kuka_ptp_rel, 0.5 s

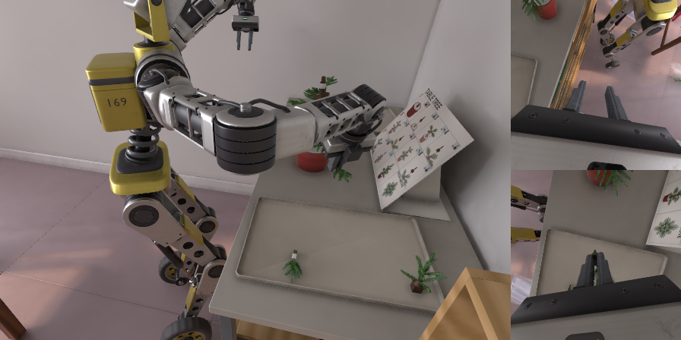R joints 106 73 -108 99 113 -74 115, 436 -320 970, 7 37 -93, 100 -5 5, 8. L joints 126 8 116 67 -134 -111 5, 397 431 1109, -20 -46 -87, -92 40 1, 36. Torso joints 401. Base. Camera 58 -858 1376, 24 79 -56, 96 -29 1

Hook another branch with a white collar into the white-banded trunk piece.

R: PTP_REL {A1 3.26, A2 -22.10, A3 6.45, A4 -7.85, A5 -0.81, A6 -9.36, A7 -1.03}
R: GRIP(0.2)
L: PTP_REL {A1 -0.07, A2 -0.03, A3 0.04, A4 0.06, A5 0.04, A6 0.09, A7 0.00}
